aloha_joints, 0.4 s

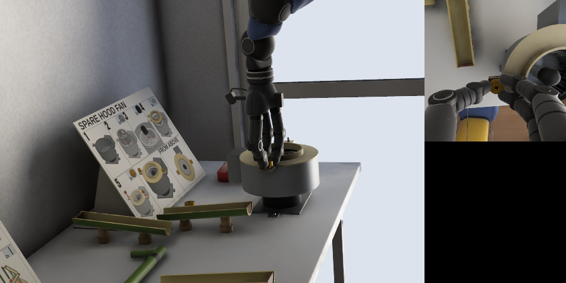R joints 133 30 -131 113 -61 27 -104, 709 -168 952, 0 0 -100, 3 -100 0, 12, tips 0 -19 175, 15 15 177, -15 16 177. Torso joints 539. Base. Camera 38 1237 1412, 48 -84 -26, -87 -48 -9
[2.322, 0.517, -2.280, 1.974, -1.063, 0.470, -1.820, 0.08, 0.000, -0.019, 0.175, 0.015, 0.015, 0.177, -0.015, 0.016, 0.177, 0.539, 0.000, 0.000, 0.000]

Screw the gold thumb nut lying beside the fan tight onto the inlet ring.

[2.275, 0.546, -2.210, 1.962, -1.134, 0.453, -1.036, 0.00, 0.000, -0.002, 0.168, 0.015, 0.003, 0.172, -0.015, 0.003, 0.172, 0.540, 0.000, 0.000, 0.000]
